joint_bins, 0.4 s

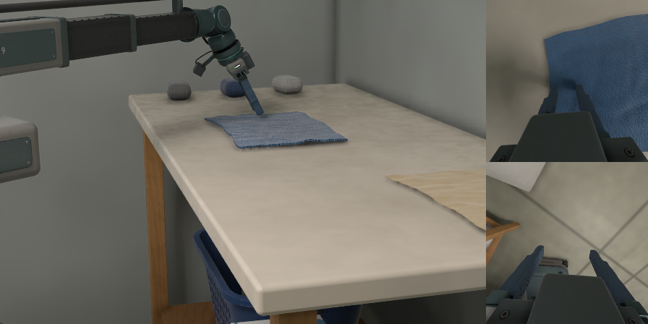R joints 0 148 194 0 -90 0, 793 -169 886, 0 0 -100, 0 -100 0, 80. L joints 101 174 191 15 -67 -49, -63 1023 912, 16 43 -89, 84 -53 -11, 32. Torso joints 635. Camera 1286 -375 1264, -69 69 -24, 71 70 -2

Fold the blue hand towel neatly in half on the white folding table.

128 128 128 128 128 128 255 135 153 153 133 90 132 102 128
